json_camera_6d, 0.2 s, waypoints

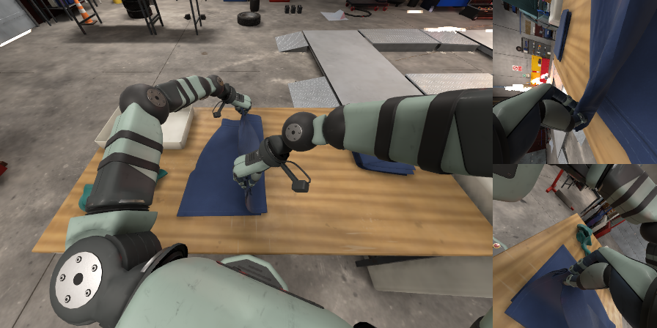R 2 53 443, -1 58 81, -100 -1 0, 0, tips 13 32 106, 18 44 106, 5 44 107, -11 39 103. L -9 -232 762, 4 17 99, -100 0 4, 1, tips 13 -29 105, 18 -43 106, 3 -41 107, -10 -38 103. Base. Head 20 55. Camera 1373, 0 -57 -82
{"right": {"position": [0.002, 0.053, 0.443], "rotation": [-0.009, 0.815, -0.580, -1.000, -0.012, -0.001], "gripper": 0.000, "thumb": [0.013, 0.032, 0.106], "index": [0.018, 0.044, 0.106], "middle": [0.005, 0.044, 0.107], "ring": [-0.011, 0.039, 0.103]}, "left": {"position": [-0.009, -0.232, 0.762], "rotation": [-0.002, 0.986, -0.167, -0.999, 0.005, 0.040], "gripper": 0.001, "thumb": [0.013, -0.029, 0.105], "index": [0.018, -0.043, 0.106], "middle": [0.003, -0.041, 0.107], "ring": [-0.010, -0.038, 0.103]}, "base": [0.000, 0.000, 0.000], "head": [0.349, 0.959]}

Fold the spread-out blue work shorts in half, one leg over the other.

{"right": {"position": [0.002, 0.053, 0.442], "rotation": [-0.009, 0.815, -0.580, -1.000, -0.012, 0.000], "gripper": 0.000, "thumb": [0.018, 0.072, 0.083], "index": [0.016, 0.021, 0.094], "middle": [0.005, 0.030, 0.099], "ring": [-0.010, 0.039, 0.103]}, "left": {"position": [-0.010, -0.232, 0.762], "rotation": [-0.001, 0.986, -0.167, -0.999, 0.006, 0.040], "gripper": 0.000, "thumb": [0.018, -0.064, 0.085], "index": [0.016, -0.022, 0.094], "middle": [0.005, -0.028, 0.098], "ring": [-0.010, -0.038, 0.102]}, "base": [0.000, 0.000, 0.000], "head": [0.346, 0.959]}
